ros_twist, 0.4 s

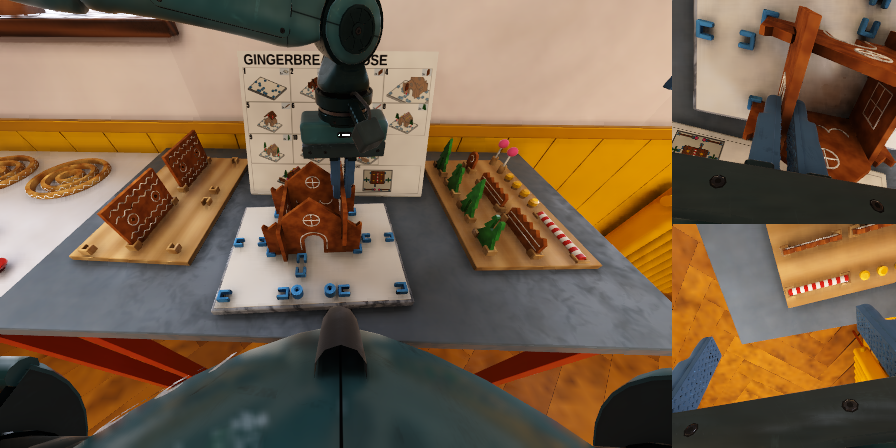R 352 -392 287, -1 1 -100, 100 0 -1, 110. L 412 -4 122, 1 -1 -100, -7 100 -1, 7. Base. Head 1 47. Camera 109 1 357, 69 1 -73, 1 -100 0

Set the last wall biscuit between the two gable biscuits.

right_twist: {linear: {x: 0.000, y: 0.000, z: 0.000}, angular: {x: 0.00, y: 0.00, z: 0.00}}
right_gripper: {position: 0.110}
left_twist: {linear: {x: 0.000, y: 0.000, z: -0.045}, angular: {x: 0.00, y: 0.00, z: 0.00}}
left_gripper: {position: 0.008}
cmd_vel: {linear: {x: 0.000, y: 0.000}, angular: {z: 0.000}}
head: {pan: 0.00, tilt: 0.00}
